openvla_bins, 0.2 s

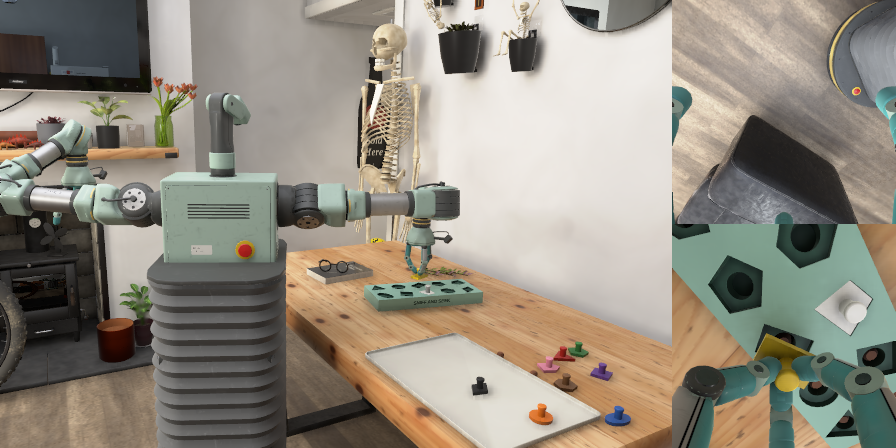R 277 154 1785, -2 98 21, -76 12 -63, 7, tips 0 -11 145, 11 9 145, -10 3 145. L -765 -25 1609, -2 98 21, 100 0 7, 142, tips 0 82 147, 71 -41 147, -71 -41 147. Base. Camera 609, 2 -98 -21

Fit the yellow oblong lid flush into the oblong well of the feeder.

128 133 129 128 119 126 47 128 129 127 128 128 127 128 128 127 128 128 128 128 128 128 255 128 128 128 128 128 128 128 128 128 128 128 128
